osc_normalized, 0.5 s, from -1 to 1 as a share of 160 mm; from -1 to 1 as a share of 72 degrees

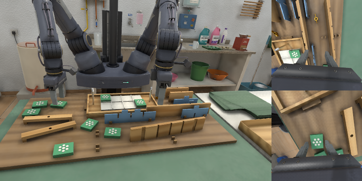R 373 -287 52, 0 0 -100, 96 -27 0, 58. L 559 130 141, 0 0 -100, 98 -19 0, 58. Base. Camera 1114 -108 452, -87 22 -43, 21 98 7

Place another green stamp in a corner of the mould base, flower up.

[0.002, -0.006, -0.104, 0.000, 0.000, 0.000, -0.05, 0.000, 0.000, 0.000, 0.000, 0.000, 0.000, -0.05, 0.000, 0.000, 0.000]
